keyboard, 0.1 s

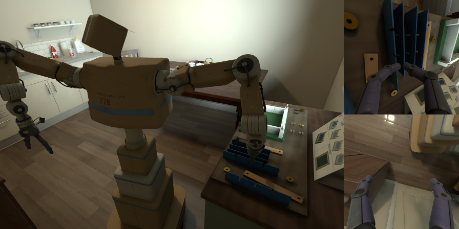R -697 565 714, 0 100 0, 95 0 -30, 126, tips 0 -74 146, 0 74 147. L 348 612 656, 27 86 44, 45 -52 73, 3, tips 0 10 144, 0 -9 144. Base. Camera 713, -3 49 87, 100 6 0

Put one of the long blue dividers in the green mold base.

L> z10
